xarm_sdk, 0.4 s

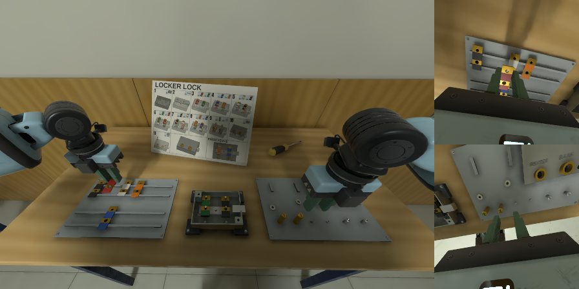R 383 -241 103, 0 0 -100, 1 -100 0, 29. L 487 328 72, 0 0 -100, -1 -100 0, 23. Base. Head 0 40. Camera 208 0 444, 77 0 -64, 0 -100 0
right.set_servo_cartesian([383.2, -241.4, 103.3, -179.9, -0.1, 0.5])
right.set_gripper_position(222)
left.set_servo_cartesian([486.8, 327.7, 71.5, -179.9, -0.2, -0.6])
left.set_gripper_position(177)
base.move(0.0, 0.0, 0.0)
head.move(0.1, 40.0)

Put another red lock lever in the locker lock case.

right.set_servo_cartesian([383.5, -241.5, 102.8, -179.9, -0.1, 0.5])
left.set_servo_cartesian([474.2, 234.7, 71.7, -179.9, 0.0, -0.7])
left.set_gripper_position(124)
base.move(-0.1, -0.1, 0.0)
